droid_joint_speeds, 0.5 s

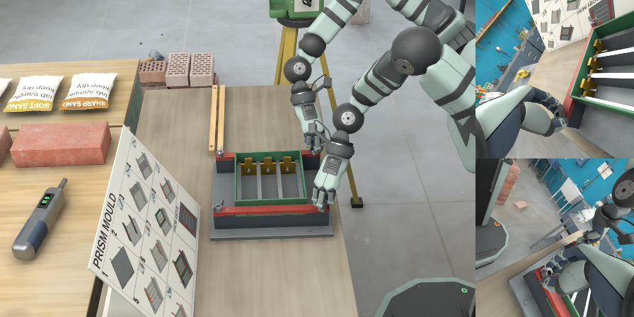R joints 131 18 18 101 -14 -42 -98, 450 -100 82, 1 0 -100, -29 96 0, 15, tips 13 25 104, 20 53 106, 6 52 106, -8 34 56. L joints 135 -13 42 110 63 -21 76, 446 102 80, 1 -2 -100, -45 -89 1, 15, tips 13 -26 104, 20 -52 106, 5 -55 105, -8 -34 55. Torso joints 722. Base. Camera 581 1163 1065, 4 -78 -63, -100 -1 -5

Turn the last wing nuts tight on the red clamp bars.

[0.25, 0.19, 0.09, 0.68, 0.44, 1.35, 1.22, 1.00, 0.002, 0.039, -0.010, -0.002, -0.017, -0.007, -0.001, -0.015, -0.008, 0.000, 0.000, -0.008, 0.20, 0.46, -0.18, 0.63, -0.63, 1.16, -1.40, 1.00, 0.002, -0.020, -0.006, -0.001, 0.011, -0.004, 0.000, 0.011, -0.005, 0.000, -0.001, -0.004, -0.001, 0.000, 0.000, 0.000]
